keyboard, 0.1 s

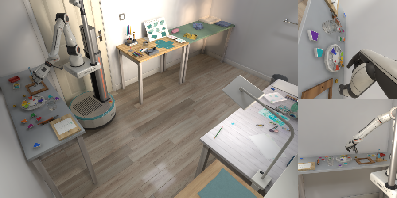R -1050 1045 1516, -66 75 3, -7 -3 -100, 48, tips 22 19 176, 21 114 178, 9 62 106, -14 57 93, -30 56 85. Base. Camera 1196, 0 64 77, 100 0 0

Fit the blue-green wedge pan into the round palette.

> d3 s1 i1 q2 l1
